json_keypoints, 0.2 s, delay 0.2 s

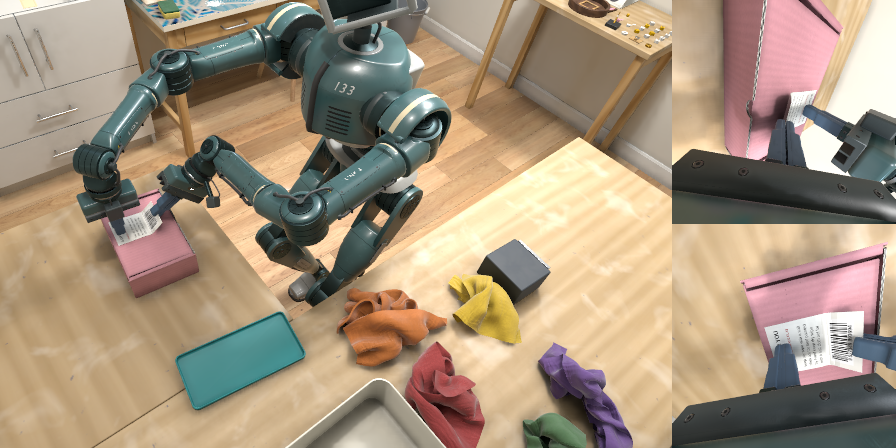R 611 -113 86, 1 -1 -100, -99 11 -1, 0. L 521 -101 99, 72 -19 -66, 66 -7 74, 0. Base. Camera 746 684 985, -47 -44 -76, -76 64 10
{"right": {"points": [610.6, -112.1, 205.7, 621.4, -113.9, 85.7, 601.5, -111.6, 85.6]}, "left": {"points": [433.9, -78.4, 179.0, 527.5, -102.0, 107.0, 514.0, -100.5, 91.9]}, "base": [0.0, 0.0, 0.000]}

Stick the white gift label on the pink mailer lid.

{"right": {"points": [611.1, -112.2, 199.7, 621.5, -114.0, 79.8, 601.5, -111.7, 79.7]}, "left": {"points": [434.8, -78.7, 179.3, 533.1, -102.4, 112.5, 509.6, -100.2, 86.3]}}
